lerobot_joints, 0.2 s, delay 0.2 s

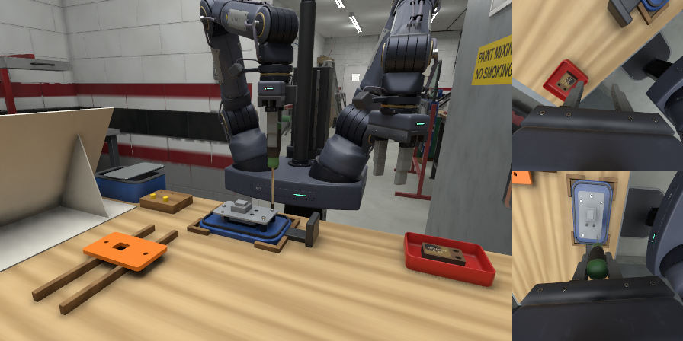R joints -38 35 7 85 -19 74 133, 401 57 1089, 1 1 -100, -99 -15 -1, 29. L joints -24 6 -31 113 -19 60 -48, 367 291 1032, 0 0 -100, -77 -64 0, 52. Torso joints 539. Base. Camera 982 274 1198, -88 -39 -28, -41 91 1
{"right_j1.pos": -38.3, "right_j2.pos": 34.9, "right_j3.pos": 7.0, "right_j4.pos": 85.4, "right_j5.pos": -18.6, "right_j6.pos": 74.3, "right_j7.pos": 133.0, "right_grip.pos": 26, "left_j1.pos": -24.1, "left_j2.pos": 6.2, "left_j3.pos": -31.3, "left_j4.pos": 113.3, "left_j5.pos": -19.2, "left_j6.pos": 60.0, "left_j7.pos": -47.6, "left_grip.pos": 47, "t1.pos": 539.4, "forward.pos": 0.0, "left.pos": 0.0, "turn_left.pos": 0.0}

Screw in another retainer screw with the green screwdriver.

{"right_j1.pos": -37.5, "right_j2.pos": 34.8, "right_j3.pos": 8.5, "right_j4.pos": 84.3, "right_j5.pos": -19.0, "right_j6.pos": 76.0, "right_j7.pos": 126.3, "right_grip.pos": 0, "left_j1.pos": -24.1, "left_j2.pos": 6.2, "left_j3.pos": -31.3, "left_j4.pos": 113.4, "left_j5.pos": -19.2, "left_j6.pos": 60.0, "left_j7.pos": -47.6, "left_grip.pos": 47, "t1.pos": 539.3, "forward.pos": -0.1, "left.pos": 0.0, "turn_left.pos": 0.0}
